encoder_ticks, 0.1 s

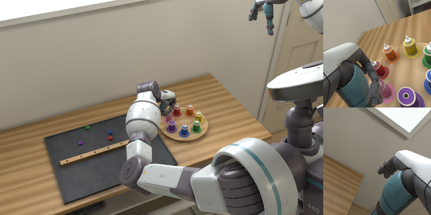R joints 103 63 -47 106 -112 99 -140, 692 -400 531, 0 0 -100, 99 -14 0, 119, tips 21 -14 152, 30 130 154, 6 130 155. L joints 71 18 -47 72 66 -65 -29, 833 -25 70, 0 -8 -100, -47 88 -7, 0, tips 24 -48 131, 28 -68 134, 9 -56 79. Torso joints 495. Camera -356 694 1272, 66 -38 -64, -49 -87 1
3215,2766,1518,3255,777,3176,458,119,21,-14,152,30,130,154,6,130,155,2859,2253,1519,2870,2797,1307,1717,0,24,-48,131,28,-68,134,9,-56,79,495

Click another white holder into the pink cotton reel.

3218,2765,1519,3253,777,3178,457,119,21,-14,152,30,130,154,6,130,155,2859,2254,1517,2874,2795,1304,1721,0,25,-53,130,28,-64,132,9,-56,79,494
